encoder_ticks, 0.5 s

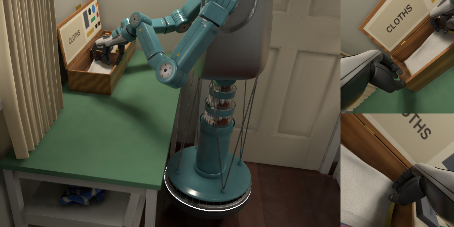R joints 40 12 -45 75 -3 -56 47, 615 -103 775, 20 0 -98, 98 2 20, 16, tips 15 31 124, 21 62 126, 4 63 126. L joints 33 23 -42 118 5 -92 47, 483 125 871, 6 0 -100, -100 -2 -6, 16, tips 15 -31 124, 21 -63 126, 4 -63 125. Torso joints 300. Base. Camera 94 1512 1493, 8 -85 -52, -99 -13 7
2504,2179,1541,2906,2012,1416,2579,16,15,31,124,21,62,126,4,63,126,2419,2306,1570,3395,2109,996,2588,16,15,-31,124,21,-63,126,4,-63,125,300,0,0,2048

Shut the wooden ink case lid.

2514,2162,1539,2849,1996,1457,2586,16,15,30,124,21,63,125,4,62,125,2337,2387,1566,3513,2088,1011,2613,17,15,-31,124,21,-63,126,4,-63,125,300,0,0,2048
